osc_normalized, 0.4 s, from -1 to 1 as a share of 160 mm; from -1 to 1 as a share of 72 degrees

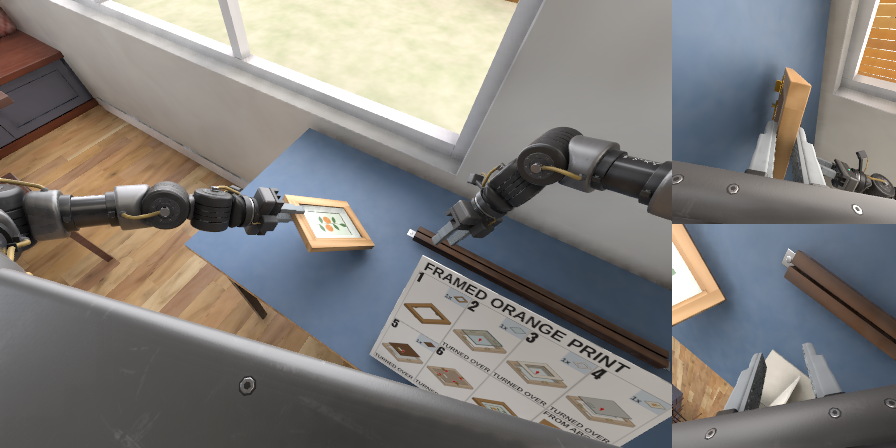R 530 -148 128, -18 36 -91, 42 -81 -41, 42. L 497 220 150, 54 -60 -59, 39 -44 81, 17. Base. Camera 119 18 745, 53 14 -84, 26 -97 0

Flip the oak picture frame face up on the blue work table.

[0.000, 0.000, 0.000, 0.000, 0.000, 0.000, 0.24, -0.011, -0.005, -0.081, 0.001, 0.002, -0.007, 1.00, 0.000, 0.000, 0.000]
